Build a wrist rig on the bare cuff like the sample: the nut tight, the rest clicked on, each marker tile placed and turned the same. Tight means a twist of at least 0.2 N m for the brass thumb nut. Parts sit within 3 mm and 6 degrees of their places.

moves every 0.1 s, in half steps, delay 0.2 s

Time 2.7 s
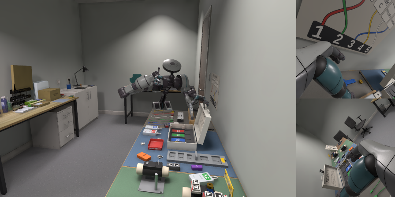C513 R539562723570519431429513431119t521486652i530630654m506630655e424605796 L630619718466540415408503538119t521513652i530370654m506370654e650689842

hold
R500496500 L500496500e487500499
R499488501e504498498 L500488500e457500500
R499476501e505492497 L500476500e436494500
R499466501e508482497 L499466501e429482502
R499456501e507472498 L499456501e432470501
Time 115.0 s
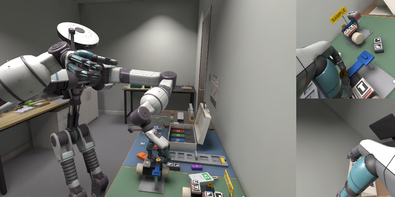C513 R466507401597518486483513402119t521486652i530630654m506630655e330556398 L514629462501600502419500559010t525465633i526424635m509446587e535539579

L501498499497594503500m500500496e507456552
L501500501497576503500
L501500501497562503500m500500497e499454510
L500500500499556504500
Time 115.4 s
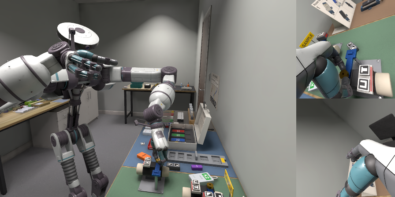C513 R466507401597518486483513402119t521486652i530630654m506630655e330556398 L514629462502600502472499596009t524465633i526424635m509446582e536531589

L501498499499552504500m500499498
L503500500497548503500
L503498500499544501500e501508499
L503498500500542500500e504546511
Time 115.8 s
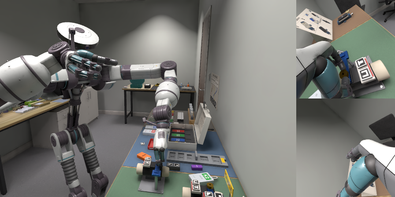C513 R466507401597518486483513402119t521486652i530630654m506630655e330556398 L514629461501600500514499599010t524464633i526423635m509445579e535522587

L503500500501544501500
L503498500500548503500
L501500499500556503500
L501500499500564503500e496564480
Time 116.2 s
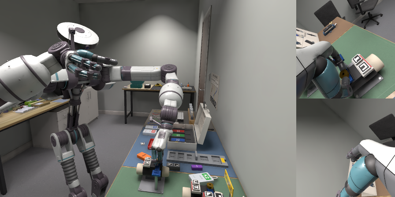C513 R466507401597518486483513402119t521486652i530630654m506630655e330556398 L514629461502600501541499591010t525465633i526423636m509445579e536533588

L501500499500570503500
L500500497501584501500e488546436
L500500497501598501500
L500500497501606501500e476522394
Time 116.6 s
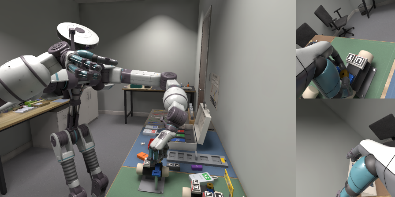C513 R466507401597518486483513402119t521486652i530630654m506630655e330556398 L513629461501600500580499560010t525464633i526423636m509445579e534545581

L499500499503608500500
L497500497503610500500e464498383
L497500497503610500500
L499500499504610498500e460484395
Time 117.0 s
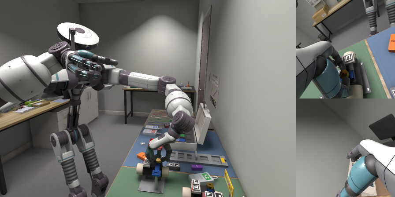C513 R466507401597518486483513402119t521486652i530630654m506630655e331556398 L513629461501600499599499488010t525464633i526423635m509445579e529548561

L497500500504608498500
L497498500504608498500e464474423
L497500500504600498500
L497498500503564497500
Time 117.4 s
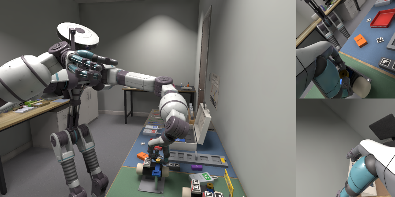C513 R466507401597518486483513402119t521486652i530630654m506630655e330556398 L512629462499600499563500422010t525464633i526424635m509445579e522545544

L497500497
hold
hold
Lt500495498i501506498
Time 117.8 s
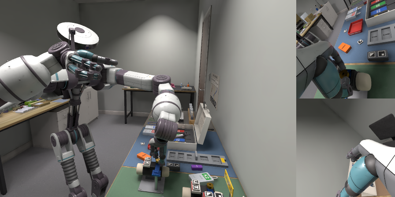C513 R466507401597518486483513402119t521486652i530630654m506630655e330556398 L513629462500600500539500408010t525465633i526424635m509445579e520543540

Lt500499499i500502499
Lt500501500i500499500
hold
Lt500501500
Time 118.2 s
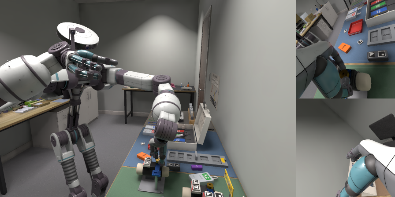C513 R466507401597518486483513402119t521486652i530630654m506630655e330556398 L512629462501600500539500408011t525465633i526422636m509445579e520543540

Lt500501500i500500499
Lt500504500i500497499
Lt499508501i499492499m500501505
Lt499505500i499492500m500501508
Lt499500499i499496500m500501509
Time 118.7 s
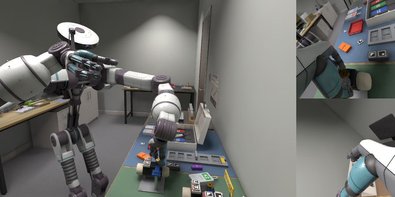C513 R466507401597518486483513402119t521486652i530630654m506630655e330556398 L512629462501600500539500408016t525469634i526419635m509445579e520543539

Lt500497499m500500507
Li500501500m500500505
L500500500500490500500m500499503
L500500500500454500500e508506515
